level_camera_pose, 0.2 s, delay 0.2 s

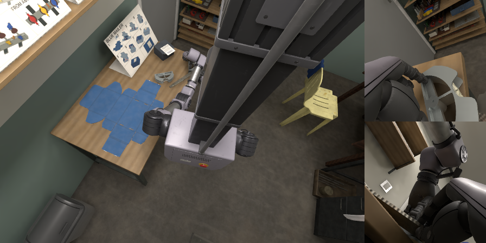R 208 1102 926, -65 7 76, -9 -100 1, 0, tips 15 39 123, 21 53 125, 5 54 125, -11 54 121, -29 50 109. L 163 1085 1001, 0 100 1, 11 1 -99, 54, tips 16 -2 125, 25 -100 126, 5 -43 74, -11 -40 66, -27 -37 60. Base. Camera 1940, 9 90 42, 99 -10 0
R552776481435507576491400501000t500500500i500500500m500500500r500500500l500500500 L541771500500600501511501401054t500500500i500500500m500500500r500500500l500500500 B500500500

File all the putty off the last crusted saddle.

R552776481435506576491400501000t506535480i498479489m500488494r500496498 L541774500500600502511502401081t502519496i501485492
